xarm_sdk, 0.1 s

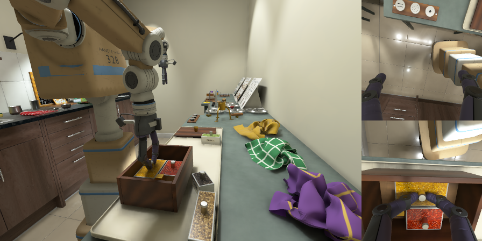R 282 -326 65, 0 5 -100, 20 98 5, 13, tips 0 -15 145, 0 15 146. L 241 418 278, 0 0 -100, 0 -100 0, 126, tips 0 75 146, 0 -74 147. Base. Camera 397 -759 295, -5 97 -24, 100 4 -5
right.set_servo_cartesian([282.2, -326.4, 65.3, 177.1, -0.5, 168.3])
right.set_gripper_position(86)
right.move_thumb(0.0, -14.6, 145.0)
right.move_index(0.0, 14.8, 146.3)
left.set_servo_cartesian([241.5, 418.5, 278.1, 179.9, 0.1, 0.0])
left.set_gripper_position(850)
left.move_thumb(0.0, 74.6, 146.0)
left.move_index(0.0, -74.1, 146.5)
base.move(0.0, 0.0, 0.0)

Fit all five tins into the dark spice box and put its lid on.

right.set_servo_cartesian([282.2, -326.6, 65.1, 177.1, -0.5, 168.3])
right.set_gripper_position(112)
right.move_thumb(0.0, -15.5, 145.0)
right.move_index(0.0, 17.2, 146.3)
left.set_servo_cartesian([241.4, 418.5, 278.1, 179.9, 0.1, 0.0])
